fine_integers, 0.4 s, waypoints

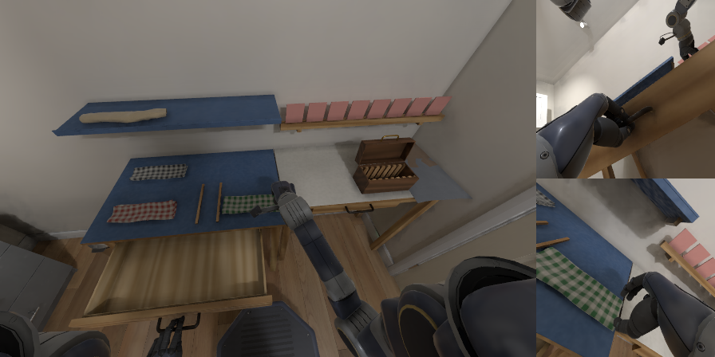R 496 -80 873, 26 1 -97, 97 4 26, 41, tips 15 19 124, 23 74 126, 6 74 125, -10 40 66, -22 39 60. L 168 267 725, 97 0 -26, -26 0 -97, 0, tips 15 -45 122, 24 -48 125, 5 -45 122, -10 -43 56, -22 -42 51. Base. Head -6 49. Camera 110 -7 1443, 66 -7 -75, -10 -100 0
49563,-7959,87346,20436,21248,2721,4057,1506,1882,12433,2340,7429,12555,600,7449,12518,-993,4012,6562,-2158,3886,5952,16808,26668,72537,-14064,13961,-10729,0,1520,-4542,12239,2411,-4829,12465,475,-4452,12173,-988,-4330,5623,-2161,-4167,5117,0,0,0,-993,8500

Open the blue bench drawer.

49552,-7991,87347,20437,21246,2735,4108,1500,1872,12474,2381,7460,12554,601,7485,12504,-1004,4083,6519,-2110,3953,5893,15098,26687,72596,-14047,13964,-10737,6,2019,-7139,10840,1791,-3164,11587,484,-3711,11643,-1000,-4356,5615,-2122,-4165,5109,50,-5,3,-1159,8500
